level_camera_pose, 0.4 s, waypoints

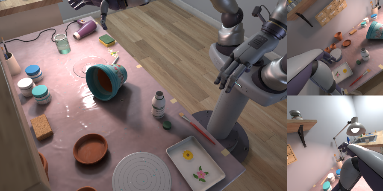R -235 424 801, -61 50 -62, -78 -25 57, 106, tips 16 -40 116, 32 144 114, 6 146 115, -21 146 111. L 292 455 495, 0 100 0, 85 0 53, 106, tips 17 12 136, 28 -115 137, 6 -116 138, -18 -116 134. Camera 779, 0 74 67, 100 0 0
R441606450439550438422475557106t500500500i500500500m500500500r500500500 L573614374500600500585500553106t500500500i500500500m500500500r500500500

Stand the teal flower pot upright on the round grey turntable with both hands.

R439630453449571452427494568106t500499500i500501500
